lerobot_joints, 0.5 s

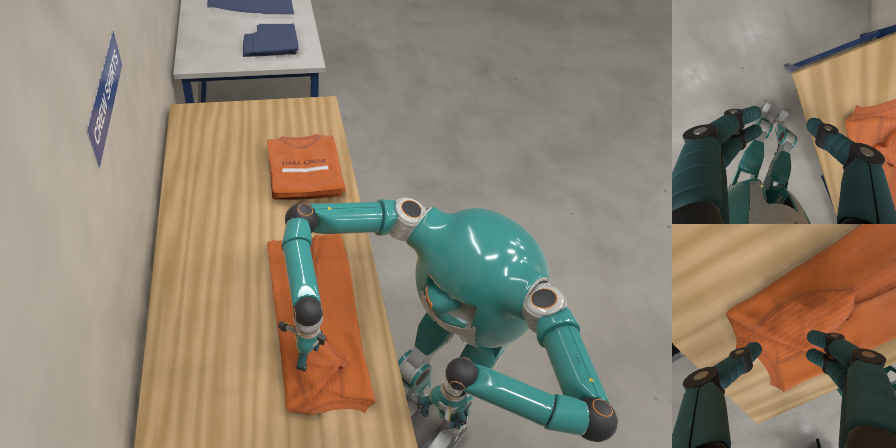R joints 117 62 -86 92 -76 90 29, 532 -189 945, -5 -6 -100, -90 -42 7, 50, tips 0 -34 145, 12 33 146, -12 33 146. L joints 101 74 -63 121 -79 89 9, 426 178 948, 0 -8 -100, 46 -88 7, 50, tips 0 34 146, 12 -33 146, -12 -33 147. Torso joints 413. Base. Camera 1148 433 2375, -52 -46 -72, -68 73 3
{"right_j1.pos": 117.5, "right_j2.pos": 62.5, "right_j3.pos": -85.9, "right_j4.pos": 91.9, "right_j5.pos": -75.8, "right_j6.pos": 89.7, "right_j7.pos": 28.9, "right_grip.pos": 39, "right_thumb_x.pos": 0.0, "right_thumb_y.pos": -33.7, "right_thumb_z.pos": 145.5, "right_index_x.pos": 11.5, "right_index_y.pos": 33.0, "right_index_z.pos": 146.3, "right_middle_x.pos": -11.5, "right_middle_y.pos": 32.9, "right_middle_z.pos": 146.4, "left_j1.pos": 101.2, "left_j2.pos": 74.5, "left_j3.pos": -62.7, "left_j4.pos": 121.2, "left_j5.pos": -78.7, "left_j6.pos": 89.4, "left_j7.pos": 8.6, "left_grip.pos": 39, "left_thumb_x.pos": 0.0, "left_thumb_y.pos": 34.1, "left_thumb_z.pos": 145.7, "left_index_x.pos": 11.5, "left_index_y.pos": -32.5, "left_index_z.pos": 146.4, "left_middle_x.pos": -11.5, "left_middle_y.pos": -32.7, "left_middle_z.pos": 146.7, "t1.pos": 413.3, "forward.pos": 0.0, "left.pos": 0.0, "turn_left.pos": 0.0}

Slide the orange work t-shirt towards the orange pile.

{"right_j1.pos": 115.8, "right_j2.pos": 56.9, "right_j3.pos": -86.1, "right_j4.pos": 82.9, "right_j5.pos": -77.3, "right_j6.pos": 90.3, "right_j7.pos": 16.7, "right_grip.pos": 39, "right_thumb_x.pos": 0.0, "right_thumb_y.pos": -33.7, "right_thumb_z.pos": 145.5, "right_index_x.pos": 11.5, "right_index_y.pos": 33.3, "right_index_z.pos": 146.3, "right_middle_x.pos": -11.5, "right_middle_y.pos": 33.2, "right_middle_z.pos": 146.5, "left_j1.pos": 101.5, "left_j2.pos": 62.7, "left_j3.pos": -63.7, "left_j4.pos": 116.2, "left_j5.pos": -82.2, "left_j6.pos": 89.3, "left_j7.pos": -6.7, "left_grip.pos": 40, "left_thumb_x.pos": 0.0, "left_thumb_y.pos": 34.4, "left_thumb_z.pos": 145.7, "left_index_x.pos": 11.5, "left_index_y.pos": -32.5, "left_index_z.pos": 146.5, "left_middle_x.pos": -11.5, "left_middle_y.pos": -33.5, "left_middle_z.pos": 146.7, "t1.pos": 413.3, "forward.pos": 0.0, "left.pos": -0.3, "turn_left.pos": 0.0}
